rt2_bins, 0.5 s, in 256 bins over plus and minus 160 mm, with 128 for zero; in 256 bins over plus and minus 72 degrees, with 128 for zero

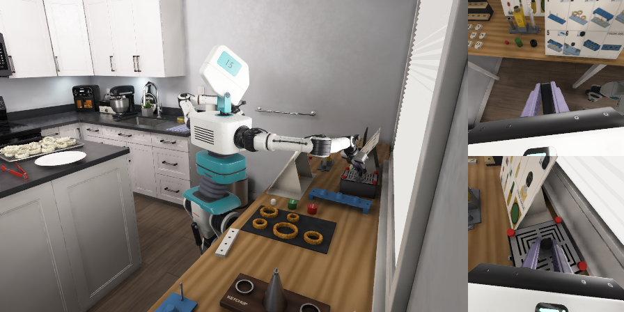R 637 -517 980, 66 -8 -75, -11 -99 1, 28. L 448 183 1099, 33 -47 -82, -82 -58 0, 25. Base. Camera -883 -1161 1566, 63 71 -32, 75 -66 0

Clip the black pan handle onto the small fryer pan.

0 128 128 109 128 128 128 255 128 128 128 128 128 128 254 128 128 128
